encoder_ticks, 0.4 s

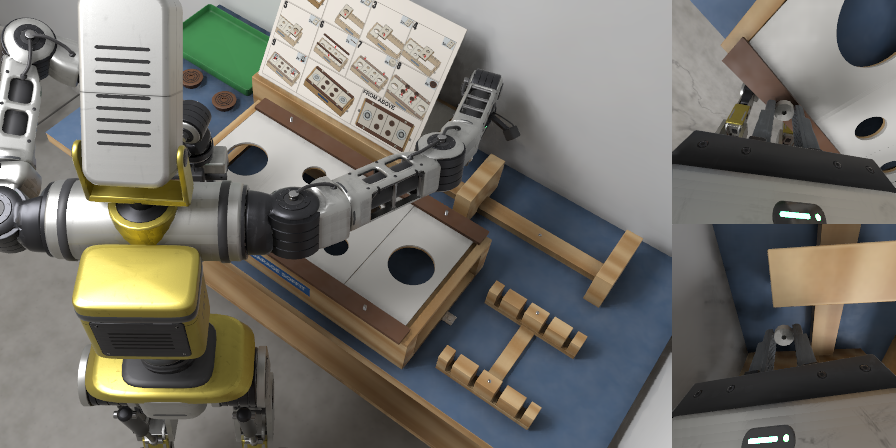R joints 76 60 -91 39 -84 76 96, 466 -592 902, 0 0 -100, -88 47 0, 25. L joints 108 4 -111 114 -80 65 104, 288 -34 975, 0 0 -100, 0 -100 0, 25. Torso joints 462. Base. Camera -663 -250 2208, 58 -3 -81, -1 -100 3
2918,2727,1007,2487,1092,2916,3141,25,3277,2097,785,3348,1133,2791,3235,25,462,0,0,2048

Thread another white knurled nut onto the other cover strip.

3030,2864,1018,2714,1039,3026,3143,9,3276,2097,784,3347,1132,2790,3235,10,462,0,0,2048
